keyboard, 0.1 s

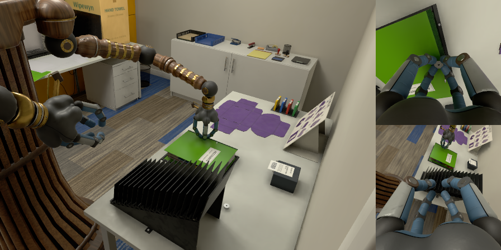R -245 426 639, 41 61 68, 67 31 -68, 28, tips 0 -23 178, 24 1 179, 0 24 179, -23 0 179. L 138 817 1214, 0 100 0, 7 0 100, 18, tips 0 19 179, 18 -2 178, -3 -18 179, -19 3 179. Base. Camera 896, 3 53 85, 100 -6 0

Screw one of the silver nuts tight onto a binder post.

R> x1 L> a1 q3 x15
